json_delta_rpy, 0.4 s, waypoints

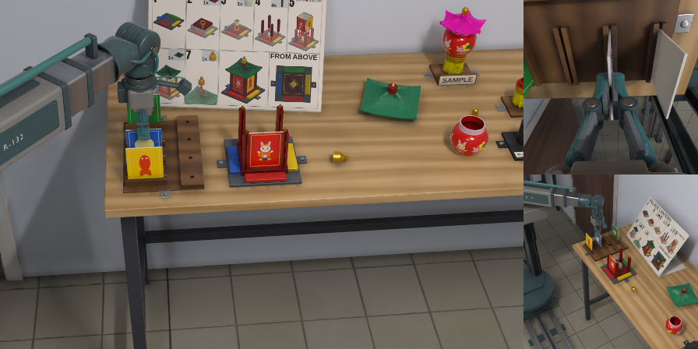R 410 430 95, 0 0 -100, 0 -100 0, 2. Base. Camera 458 -1062 1284, 11 74 -66, 99 -11 3

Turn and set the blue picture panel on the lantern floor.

{"arm": {"position": {"x": 0.0, "y": 0.0, "z": 15.7}, "rotation": {"roll": -0.1, "pitch": 0.0, "yaw": 0.0}, "grip": 0.00}, "base": {"forward": -0.2, "left": 0.0, "turn_left": 0.0}}
